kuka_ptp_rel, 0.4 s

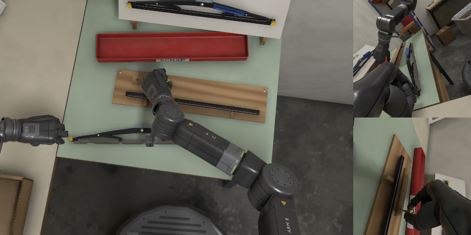R joints 51 5 -73 74 3 -57 7, 579 56 40, 56 -37 -74, 55 83 0, 1, tips 16 34 124, 16 55 126, 7 45 64, -10 43 57, -22 42 52. L joints 12 56 -15 83 111 -78 -88, 379 339 42, 4 -29 -96, -14 95 -29, 0, tips 21 -44 80, 17 -48 125, 6 -43 74, -10 -41 66, -23 -38 60. Torso joints 337. Base. Camera 174 -1 1272, 24 1 -97, 7 -100 0

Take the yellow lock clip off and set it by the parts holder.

R: PTP_REL {A1 -0.02, A2 -0.54, A3 -0.06, A4 -0.83, A5 0.41, A6 0.10, A7 -0.23}
R: GRIP(0.0)
